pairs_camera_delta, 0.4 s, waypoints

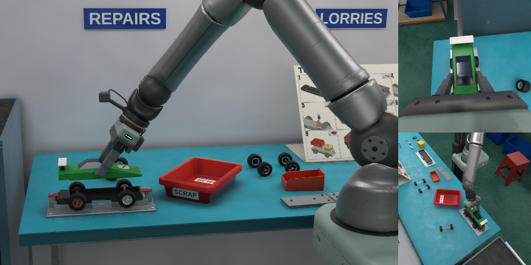R -229 82 1457, -58 81 11, -19 -26 95, 55. Base. Camera 562, 2 -96 -26

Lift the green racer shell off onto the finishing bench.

position x=-63 y=-7 z=+99 rotation rx=+0.1 ry=+10.3 rz=+2.8 grip=-10
